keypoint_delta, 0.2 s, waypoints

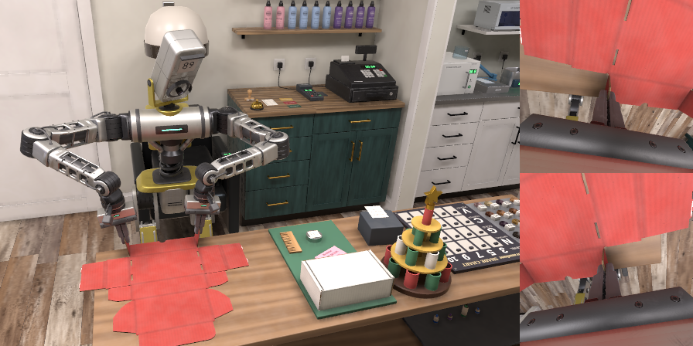R -407 849 1207, 15 99 4, -95 15 -27, 2. L -179 849 1273, -15 99 -4, -95 -16 -27, 2. Base. Camera 906, 1 44 90, 100 -3 0

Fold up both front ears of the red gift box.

R527500517500500499509500502 L530500520502500498494499496 B500500500
